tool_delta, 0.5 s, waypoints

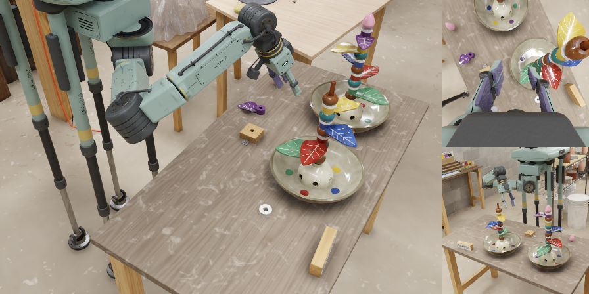R 186 701 1037, 41 88 25, 53 -1 -85, 49. Base. Camera 998, 0 67 74, 100 0 0

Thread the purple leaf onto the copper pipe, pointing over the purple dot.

R475395571534503441498
